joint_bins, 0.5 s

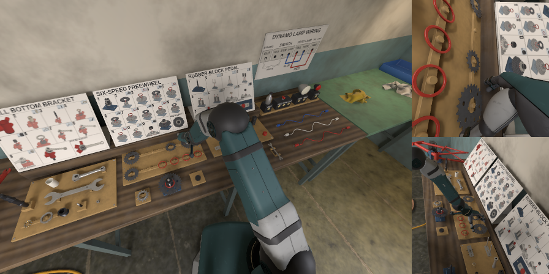R joints -33 50 99 -13 -46, 601 339 46, 45 -22 -87, 37 93 -4, 96, tips 15 -2 124, 23 123 116, 4 116 124. Torso joints 669. Base. Camera 17 181 796, 64 7 -77, 10 -99 0

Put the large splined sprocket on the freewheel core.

128 141 117 127 132 255 128 128 128 128 128 128 128 128 128 128 128 128 128
